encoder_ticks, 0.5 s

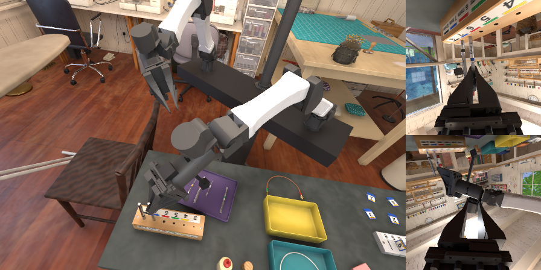R joints 18 32 90 -14 40 4, 550 -5 210, 34 92 -19, -87 39 29, 21. L joints 13 63 47 8 94 2, 746 150 103, 88 -14 -46, 16 99 0, 6. Camera 821 329 547, -55 -43 -72, -69 72 9
2249,2406,3078,1885,2498,2089,21,2197,2763,2580,2136,3113,2068,6

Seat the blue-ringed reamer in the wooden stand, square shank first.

2249,2406,3078,1885,2498,2089,21,2197,2759,2602,2113,3111,2064,0
